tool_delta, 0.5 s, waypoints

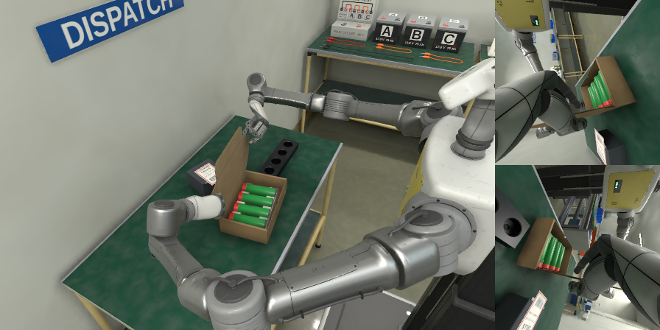R -23 737 1012, -59 61 -53, 67 0 -75, 8, tips 16 34 133, 17 69 135, 6 47 79, -11 43 70. L -138 751 685, -8 61 79, -100 0 -10, 12, tips 15 -31 134, 17 -70 135, 7 -47 80, -11 -43 71. Base. Camera 939, -2 65 76, 100 3 0

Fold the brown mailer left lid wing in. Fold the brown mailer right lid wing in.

R500500500500500500499t500501501i500498501m500500501r500500501 L500500500500500500495t501496500i500503500m499500500r500500500 B500500500
